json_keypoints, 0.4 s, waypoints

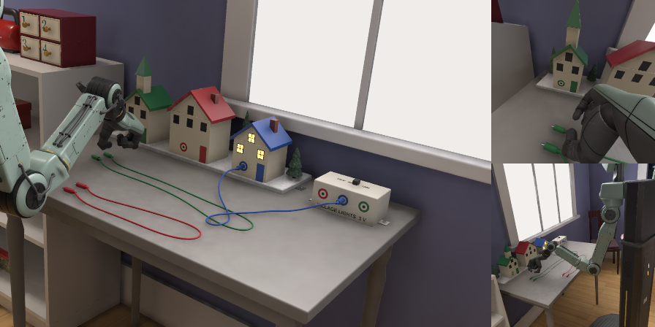R 536 356 819, -9 43 -90, 98 20 0, 10, tips 23 35 129, 23 77 131, 8 53 89, -14 49 79. Base. Camera -141 -1081 1347, 59 73 -33, 79 -60 9
{"arm": {"points": [546.3, 304.5, 926.4, 520.9, 353.3, 818.7, 550.6, 359.3, 818.7], "thumb": [22.5, 35.3, 128.7], "index": [23.5, 76.8, 130.9], "middle": [7.8, 52.5, 89.4], "ring": [-13.5, 48.7, 79.3]}, "base": [0.0, 0.0, 0.000]}

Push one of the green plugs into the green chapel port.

{"arm": {"points": [545.6, 308.3, 920.3, 520.0, 357.1, 812.6, 549.9, 363.2, 812.6], "index": [23.4, 76.7, 130.8], "middle": [8.2, 52.7, 89.8], "ring": [-13.6, 48.7, 78.7]}, "base": [-0.1, 0.0, 0.000]}
